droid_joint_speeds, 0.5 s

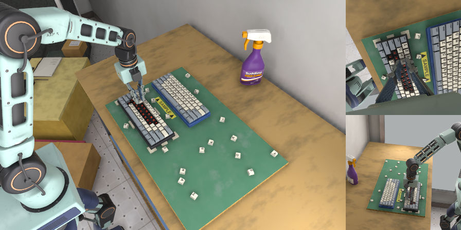R joints -12 23 12 107 -6 51 -63, 460 173 1038, 0 0 -100, 100 0 0, 15. Torso joints 420. Base. Camera 243 -511 1754, 30 56 -77, 83 -55 -8

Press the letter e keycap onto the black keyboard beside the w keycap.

[0.00, 0.02, 0.00, 0.01, -0.01, -0.03, 0.01, 0.89, 0.000, 0.000, 0.000, 0.000]
